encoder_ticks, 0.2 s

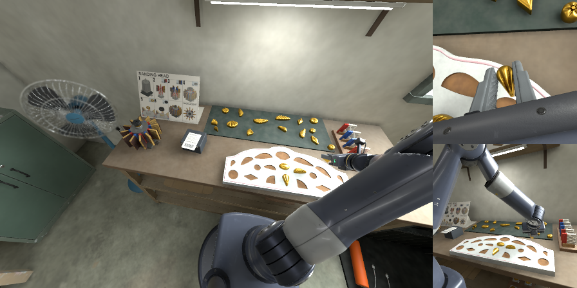R joints 48 46 88 62 44 69, 514 -304 95, 65 19 -74, 28 -96 0, 22. Torso joints 538. Base. Camera 15 167 707, 60 12 -79, 19 -98 0
2596,2577,3046,2751,2544,2836,22,538,0,0,2048

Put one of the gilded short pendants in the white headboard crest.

2683,2592,3021,2710,2602,2807,19,538,0,0,2048
